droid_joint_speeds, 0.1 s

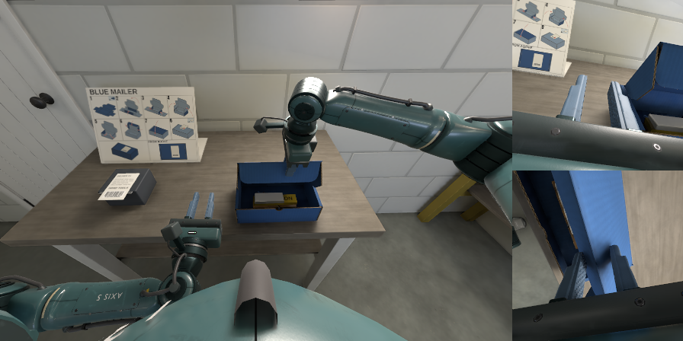R joints 88 31 -82 103 77 -91 -21, 487 -91 1016, 23 2 -97, 97 3 23, 31. L joints 28 44 -84 132 -60 -85 87, 408 135 976, 100 1 4, 1 -100 -6, 28. Torso joints 416. Base. Head 0 43. Camera 112 0 1350, 73 0 -68, 0 -100 0

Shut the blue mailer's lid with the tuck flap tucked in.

[-0.09, 0.17, -0.18, 0.62, -0.64, 0.17, 0.49, 0.73, 0.41, 1.06, 0.07, 0.10, 0.65, 0.83, -0.40, 0.75, 0.003, 0.000, 0.000, 0.00, 0.00, 0.00]
